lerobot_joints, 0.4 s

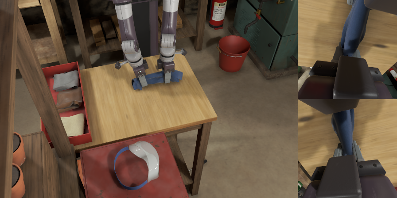R joints -3 56 41 57 30 25 -114, 502 -119 820, 4 21 -98, 100 0 4, 31. L joints -23 73 13 64 2 28 -69, 510 -5 819, 3 -3 -100, -100 0 -3, 28. Torso joints 815. Base. Camera 1570 -324 1874, -66 14 -74, 24 97 -3
{"right_j1.pos": -3.1, "right_j2.pos": 56.4, "right_j3.pos": 41.4, "right_j4.pos": 57.2, "right_j5.pos": 29.9, "right_j6.pos": 24.8, "right_j7.pos": -114.4, "right_grip.pos": 33, "left_j1.pos": -22.9, "left_j2.pos": 73.1, "left_j3.pos": 13.0, "left_j4.pos": 63.9, "left_j5.pos": 2.0, "left_j6.pos": 27.5, "left_j7.pos": -69.0, "left_grip.pos": 30, "t1.pos": 814.6, "forward.pos": 0.0, "left.pos": 0.0, "turn_left.pos": 0.0}

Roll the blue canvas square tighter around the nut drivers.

{"right_j1.pos": 0.6, "right_j2.pos": 56.3, "right_j3.pos": 41.7, "right_j4.pos": 56.8, "right_j5.pos": 28.9, "right_j6.pos": 25.6, "right_j7.pos": -117.1, "right_grip.pos": 32, "left_j1.pos": -25.9, "left_j2.pos": 75.5, "left_j3.pos": 11.4, "left_j4.pos": 60.5, "left_j5.pos": 1.9, "left_j6.pos": 29.9, "left_j7.pos": -65.9, "left_grip.pos": 28, "t1.pos": 814.5, "forward.pos": 0.0, "left.pos": 0.0, "turn_left.pos": 0.0}
